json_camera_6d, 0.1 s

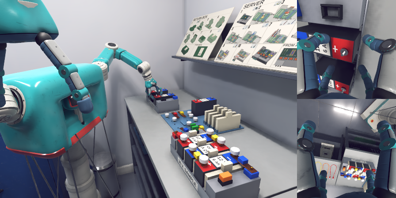R -145 4 221, 6 94 33, 27 -33 90, 126, tips 0 -73 123, 72 0 123, 0 72 123, -72 0 123. L 49 -31 1214, 38 84 39, -40 53 -75, 76, tips 0 45 123, 47 0 123, 0 -44 123, -44 0 123. Base. Camera 1341, -7 -94 -32
{"right": {"position": [-0.145, 0.004, 0.221], "rotation": [-0.961, -0.033, 0.274, 0.269, -0.332, 0.904], "gripper": 0.126, "thumb": [0.000, -0.073, 0.123], "index": [0.072, 0.000, 0.123], "middle": [0.000, 0.072, 0.123], "ring": [-0.072, 0.000, 0.123]}, "left": {"position": [0.049, -0.031, 1.214], "rotation": [0.835, -0.125, -0.536, -0.399, 0.532, -0.747], "gripper": 0.076, "thumb": [0.000, 0.045, 0.123], "index": [0.047, 0.000, 0.123], "middle": [0.000, -0.044, 0.123], "ring": [-0.044, 0.000, 0.123]}, "base": [0.000, 0.000, 0.000]}

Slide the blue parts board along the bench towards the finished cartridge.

{"right": {"position": [-0.146, 0.004, 0.220], "rotation": [-0.961, -0.033, 0.274, 0.269, -0.332, 0.904], "gripper": 0.126, "thumb": [0.000, -0.073, 0.123], "index": [0.072, 0.000, 0.123], "middle": [0.000, 0.072, 0.123], "ring": [-0.072, 0.000, 0.123]}, "left": {"position": [0.048, -0.042, 1.211], "rotation": [0.835, -0.124, -0.536, -0.399, 0.532, -0.746], "gripper": 0.066, "thumb": [0.000, 0.041, 0.123], "index": [0.042, 0.000, 0.123], "middle": [0.000, -0.039, 0.123], "ring": [-0.038, 0.000, 0.123]}, "base": [0.000, 0.000, 0.000]}
